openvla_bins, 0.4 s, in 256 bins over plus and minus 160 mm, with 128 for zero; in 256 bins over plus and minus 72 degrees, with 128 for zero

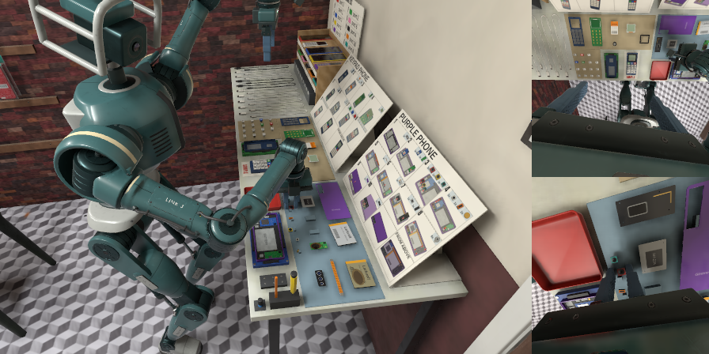R 78 85 1066, 2 76 65, 99 -8 7, 20. L 10 -385 1025, 2 76 65, -11 65 -75, 110. Base. Camera 776, -2 -76 -65

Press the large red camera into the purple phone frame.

128 129 129 128 128 128 39 128 128 128 128 128 128 255 128 128 128
